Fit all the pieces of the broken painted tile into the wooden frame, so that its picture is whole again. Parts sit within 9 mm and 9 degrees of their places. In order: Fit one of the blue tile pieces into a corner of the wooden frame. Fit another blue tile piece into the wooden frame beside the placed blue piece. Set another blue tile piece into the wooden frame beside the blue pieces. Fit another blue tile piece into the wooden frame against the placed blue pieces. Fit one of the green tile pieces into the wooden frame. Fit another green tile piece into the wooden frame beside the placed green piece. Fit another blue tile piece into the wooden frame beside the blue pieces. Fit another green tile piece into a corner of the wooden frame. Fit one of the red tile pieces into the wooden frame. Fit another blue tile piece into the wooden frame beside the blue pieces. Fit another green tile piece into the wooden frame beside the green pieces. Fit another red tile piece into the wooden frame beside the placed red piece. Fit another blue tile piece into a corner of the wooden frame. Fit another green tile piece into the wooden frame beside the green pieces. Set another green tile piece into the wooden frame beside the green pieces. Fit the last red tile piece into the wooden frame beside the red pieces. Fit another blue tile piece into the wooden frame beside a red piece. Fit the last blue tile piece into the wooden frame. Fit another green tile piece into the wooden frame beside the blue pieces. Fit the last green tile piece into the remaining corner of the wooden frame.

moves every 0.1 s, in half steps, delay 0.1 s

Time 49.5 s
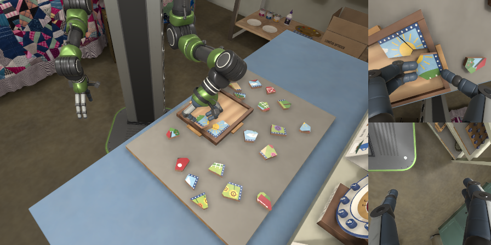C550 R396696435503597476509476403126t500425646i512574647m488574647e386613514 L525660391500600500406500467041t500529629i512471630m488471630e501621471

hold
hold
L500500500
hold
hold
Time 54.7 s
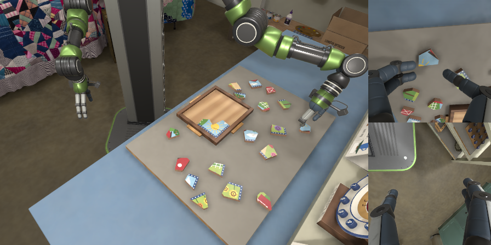C550 R396696435503597476509476403126t500425646i512574647m488574647e387613514 L623660392499600500421499439047t500532630i512468630m488469630e560594442

hold
hold
L498510502t500498499i500501500m500501500
L498522502500502498500t500495498i500503499m500503499
L498530502t500498499i500501500m500501500
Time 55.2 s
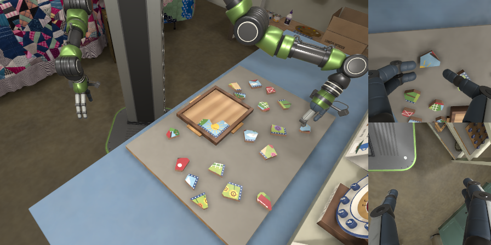C550 R396696435503597476509476403126t500425646i512574647m488574647e386613514 L623661392500600500421500439047t500532630i512468630m488469630e561594442

L498528502t500495498i500504499m500504499
L498524502t500501501i500501501m500501501
L498518502
hold
hold
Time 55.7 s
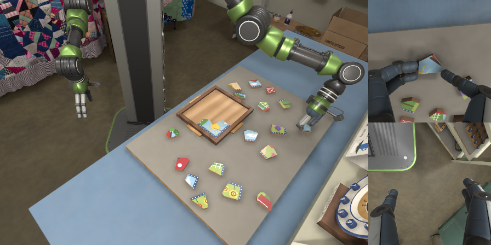C550 R396696435503597476509476403126t500425646i512574647m488574647e387613514 L623667392500600500420500440041t500529629i512471631m488471631e562593441

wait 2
L498498502
Lt500495500i500505500m500505500
hold
Lt500495500i500505500m500505500
Lt500499500i500501500m500501500
Lt500497498i500503498m500503498
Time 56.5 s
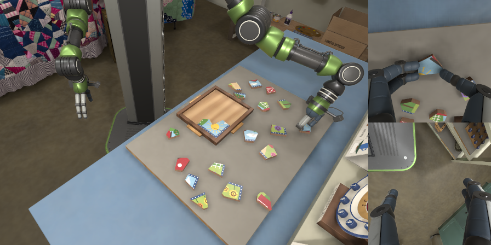C550 R396696435503597476509476403126t500425646i512574647m488574647e386613514 L623667392500600500420501440034t500526629i512474631m488474631e562592441

Lt500496498
Lt500494498i500505498m500505498
hold
Lt500493498i500506498m500506498
Lt500493497
hold
Lt500492497i500507498m500507498
hold
L498496502t500491496i500508497m500508497
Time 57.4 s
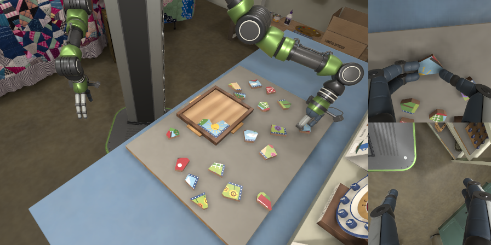C550 R396696435503597476509476403126t500425646i512574647m488574647e386613514 L623667392500600500420500440034t500526629i512474631m488474631e562592441

L498492502
L498484502t500489495i500509496m500509496
L498470502498502500500
L496458502
L490452502494508492500
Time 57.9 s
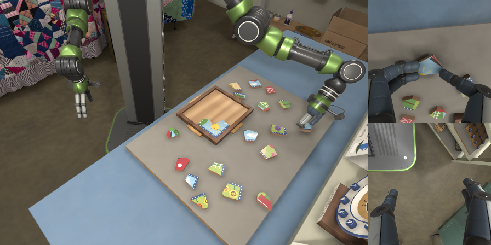C550 R396696435503597476509476403126t500425646i512574647m488574647e386613514 L623664392500600500420500440034t500526629i512474631m488475631e561593441

L482454504490518482500
L468462504482530466500
L456472506477540452500
L444480507477548446500
L442484507483552448500
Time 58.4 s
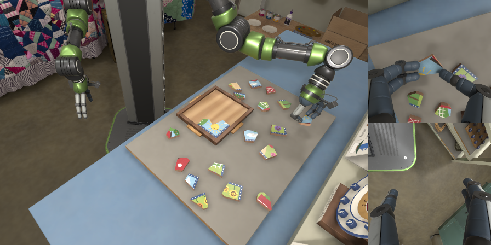C550 R396696435503597476509476403126t500425646i512574647m488574647e386613514 L617656393525595483410517460034t500526629i512475631m488475631e542609449

L444488505491552454500
L446492503498552460500
L448494503504550464500
L446494503508550466500
L446496503512548470500
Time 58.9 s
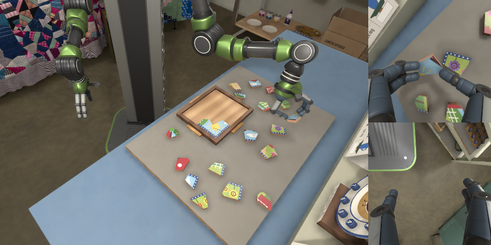C550 R396696435503597476509476403126t500425646i512574647m488574647e386613514 L606654393543584468410543493034t500526629i512475631m488475631e527616456

L446496505514548472500
L448496503516548474500
L448496503518548474500
L448498503520546474500
L448498503520546476500
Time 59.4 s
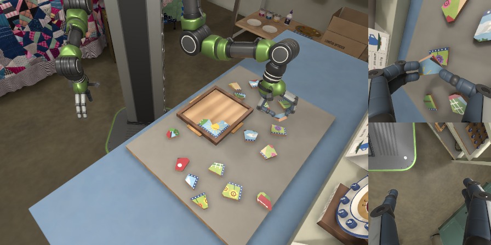C550 R396696435503597476509476403126t500425646i512574647m488574647e386613514 L594653393547579460426560531034t500526629i512475631m488475631e516620461

L448498501522546478500
L448498501522548478500
L448500503524548478500
L448498503524548480500
L450500503524548480500
